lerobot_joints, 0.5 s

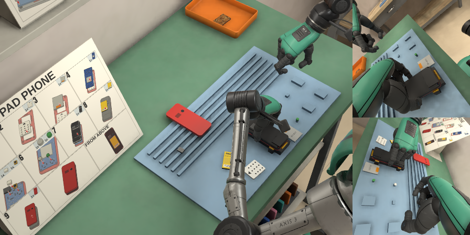R joints 80 73 -90 121 92 -46 -21, 405 -166 90, 0 0 -100, 43 90 0, 22, tips 17 21 107, 17 73 107, 6 44 74, -10 40 66, -22 39 59. L joints 40 38 -54 114 72 -71 -34, 366 13 38, 0 0 -100, 0 100 0, 32, tips 15 -14 124, 15 -77 125, 7 -44 74, -10 -40 66, -21 -39 59. Torso joints 299. Base. Camera -29 835 1180, 41 -48 -78, -77 -64 -1
{"right_j1.pos": 79.8, "right_j2.pos": 72.9, "right_j3.pos": -89.7, "right_j4.pos": 121.2, "right_j5.pos": 92.4, "right_j6.pos": -45.7, "right_j7.pos": -21.4, "right_grip.pos": 23, "right_thumb_x.pos": 17.0, "right_thumb_y.pos": 21.4, "right_thumb_z.pos": 106.8, "right_index_x.pos": 17.0, "right_index_y.pos": 72.6, "right_index_z.pos": 107.3, "right_middle_x.pos": 6.2, "right_middle_y.pos": 43.6, "right_middle_z.pos": 74.0, "right_ring_x.pos": -10.1, "right_ring_y.pos": 40.3, "right_ring_z.pos": 65.7, "right_little_x.pos": -21.6, "right_little_y.pos": 38.8, "right_little_z.pos": 59.5, "left_j1.pos": 40.1, "left_j2.pos": 37.7, "left_j3.pos": -53.6, "left_j4.pos": 113.6, "left_j5.pos": 71.6, "left_j6.pos": -70.8, "left_j7.pos": -33.6, "left_grip.pos": 33, "left_thumb_x.pos": 14.7, "left_thumb_y.pos": -14.0, "left_thumb_z.pos": 124.2, "left_index_x.pos": 15.0, "left_index_y.pos": -77.4, "left_index_z.pos": 125.2, "left_middle_x.pos": 6.5, "left_middle_y.pos": -44.0, "left_middle_z.pos": 74.0, "left_ring_x.pos": -9.5, "left_ring_y.pos": -40.2, "left_ring_z.pos": 65.9, "left_little_x.pos": -21.4, "left_little_y.pos": -39.3, "left_little_z.pos": 59.3, "t1.pos": 299.3, "forward.pos": 0.0, "left.pos": 0.0, "turn_left.pos": 0.0}

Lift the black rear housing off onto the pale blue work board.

{"right_j1.pos": 79.9, "right_j2.pos": 72.9, "right_j3.pos": -89.7, "right_j4.pos": 121.2, "right_j5.pos": 92.4, "right_j6.pos": -45.7, "right_j7.pos": -21.3, "right_grip.pos": 23, "right_thumb_x.pos": 17.0, "right_thumb_y.pos": 21.3, "right_thumb_z.pos": 106.8, "right_index_x.pos": 16.9, "right_index_y.pos": 72.6, "right_index_z.pos": 107.3, "right_middle_x.pos": 6.2, "right_middle_y.pos": 43.7, "right_middle_z.pos": 73.8, "right_ring_x.pos": -10.1, "right_ring_y.pos": 40.4, "right_ring_z.pos": 65.3, "right_little_x.pos": -21.4, "right_little_y.pos": 38.8, "right_little_z.pos": 59.5, "left_j1.pos": 39.3, "left_j2.pos": 38.2, "left_j3.pos": -53.4, "left_j4.pos": 114.6, "left_j5.pos": 69.7, "left_j6.pos": -69.8, "left_j7.pos": -30.5, "left_grip.pos": 16, "left_thumb_x.pos": 15.8, "left_thumb_y.pos": -30.6, "left_thumb_z.pos": 122.2, "left_index_x.pos": 17.2, "left_index_y.pos": -57.9, "left_index_z.pos": 122.2, "left_middle_x.pos": 6.5, "left_middle_y.pos": -44.1, "left_middle_z.pos": 67.4, "left_ring_x.pos": -9.5, "left_ring_y.pos": -40.1, "left_ring_z.pos": 59.8, "left_little_x.pos": -20.6, "left_little_y.pos": -39.9, "left_little_z.pos": 55.1, "t1.pos": 299.3, "forward.pos": -0.1, "left.pos": -0.1, "turn_left.pos": 0.0}
